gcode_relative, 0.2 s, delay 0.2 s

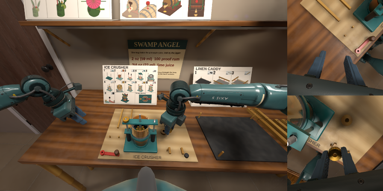R 395 -109 148, 0 1 -100, 72 -69 0, 27. L 422 288 184, 17 -30 -94, -87 -49 0, 41. Base. Camera 116 2 552, 80 2 -61, 2 -100 0

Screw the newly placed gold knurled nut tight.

T1 G91 G1 X1.4 Y6.7 Z10.2 A0.1 B-0.1 C7.6 S0.3
